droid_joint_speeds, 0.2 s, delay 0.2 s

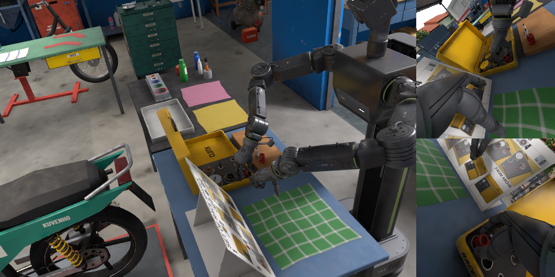R joints 77 30 -100 93 45 -51 58, 573 -54 48, 0 -2 -100, 93 38 -1, 26, tips 13 19 105, 21 57 105, 6 58 106, -8 36 47, -19 35 43. L joints 98 44 -115 91 107 -33 -18, 577 143 125, 2 -2 -100, -57 82 -2, 81, tips 13 9 104, 20 -88 105, 6 -88 105, -8 -34 56, -18 -33 51. Torso joints 715. Base. Camera 968 960 993, -20 -80 -57, -94 32 -12

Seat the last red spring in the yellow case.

[0.04, 0.01, 0.02, 0.04, 0.04, -0.04, -0.01, 0.60, 0.000, 0.000, 0.000, -0.005, 0.003, 0.000, 0.000, 0.000, 0.000, 0.000, 0.005, -0.001, 0.000, 0.000, 0.000, 0.00, 0.00, 0.00, 0.00, 0.00, 0.00, 0.00, 0.00, 0.000, 0.000, 0.000, 0.000, 0.000, 0.000, 0.000, 0.000, 0.000, 0.000, 0.000, 0.000, 0.000, 0.000, 0.000, 0.000, 0.000, 0.000, 0.00]
